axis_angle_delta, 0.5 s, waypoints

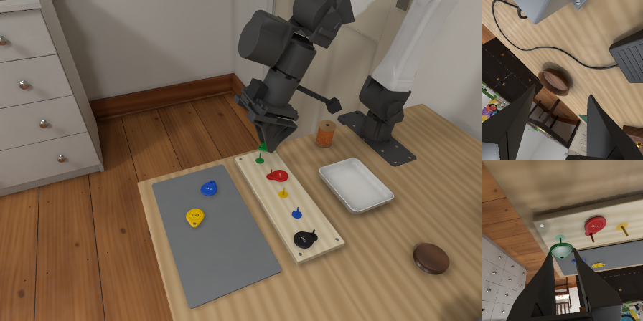R 335 -313 818, 44 1 -90, 0 100 0, 30. L 307 303 882, 63 -4 -78, -46 79 -42, 75. Camera 581 114 1225, -29 -67 -68, -92 39 1

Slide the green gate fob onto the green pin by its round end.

right position: -0.1 0.0 -0.4; gripper: 2.5
left position: 0.0 0.0 0.0
